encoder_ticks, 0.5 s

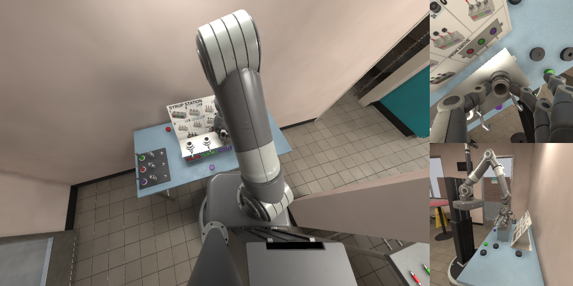R joints -36 34 -24 127 20 30 96, 463 99 165, -1 -2 -100, -40 -92 3, 34, tips 0 -31 175, 30 94 176, 0 26 177, -30 98 176. Torso joints 883. Base. Head 0 63. Camera 3 156 944, 45 0 -89, -1 -100 0
1641,2432,1779,3488,2278,2388,3143,34,0,-31,175,30,94,176,0,26,177,-30,98,176,883,0,0,2048,2043,2767

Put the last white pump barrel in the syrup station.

1644,2434,1782,3488,2282,2384,3141,43,0,-37,175,30,94,176,0,31,178,-30,97,176,883,0,0,2048,2043,2767
